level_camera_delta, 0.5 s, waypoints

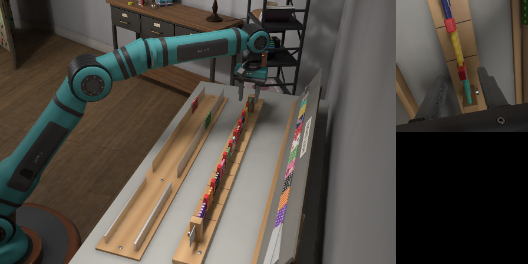R 199 697 1352, 0 100 0, -96 0 30, 44. Camera 799, 1 53 85, 100 -2 0

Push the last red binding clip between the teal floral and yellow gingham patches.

R416428528500500500566
